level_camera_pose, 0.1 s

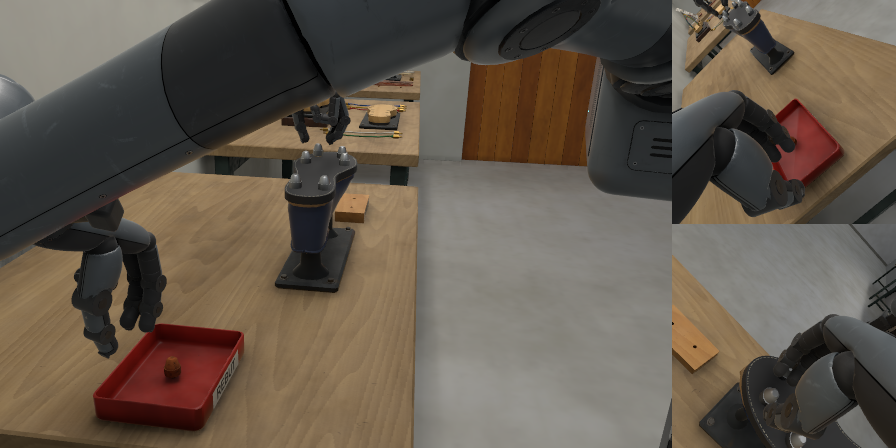R -28 217 1073, 0 100 -1, 100 0 8, 29, tips 16 24 124, 26 70 124, 6 69 124, -13 40 66. L -187 280 483, 0 100 0, -27 0 -96, 30, tips 17 -24 123, 26 -70 125, 6 -70 125, -13 -40 67. Base. Camera 416, 1 34 94, 100 -2 0
R493554518500600499600500508029t500500500i500500500m500500500r500500500 L453570371500600500473500404030t500500500i500500500m500500500r500500500 B500500500

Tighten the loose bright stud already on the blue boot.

R493559518500600499600500507027t500502500i500499500m500498500
